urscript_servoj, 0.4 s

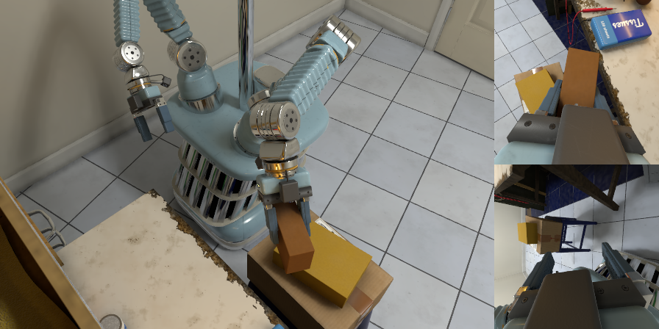R joints 15 7 48 134 32 20 -15, 363 58 697, 19 71 -68, 36 -69 -63, 94. L joints -22 -13 -38 96 -56 63 52, 391 585 836, 30 54 -79, 88 -48 0, 54. Torso joints 241. Camera 743 838 1562, -43 -47 -77, -73 68 0
servoj([0.2646, 0.1276, 0.8398, 2.3371, 0.5523, 0.3542, -0.2641]) # right
rq_move(1) # right
servoj([-0.3845, -0.2253, -0.6654, 1.6697, -0.9841, 1.0945, 0.9142]) # left
rq_move(108) # left
set_torso([0.241])

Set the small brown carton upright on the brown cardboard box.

servoj([0.2650, 0.1277, 0.8400, 2.3375, 0.5529, 0.3534, -0.2650]) # right
servoj([-0.2776, -0.2553, -0.5940, 1.7144, -1.0828, 1.2329, 1.1895]) # left
rq_move(114) # left
